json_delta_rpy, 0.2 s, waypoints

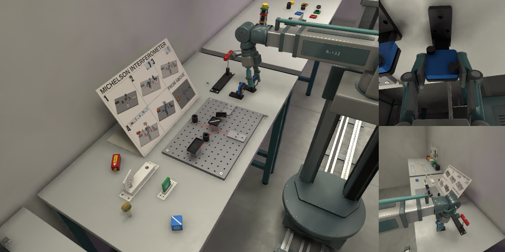R 48 -467 54, 6 29 -96, -98 19 0, 41. Base. Camera 1103 -125 800, -60 -41 -68, -52 85 -6

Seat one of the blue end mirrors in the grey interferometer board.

{"arm": {"position": {"x": 8.1, "y": -2.2, "z": 63.9}, "rotation": {"roll": -4.3, "pitch": -0.5, "yaw": 4.1}, "grip": 0.31}}
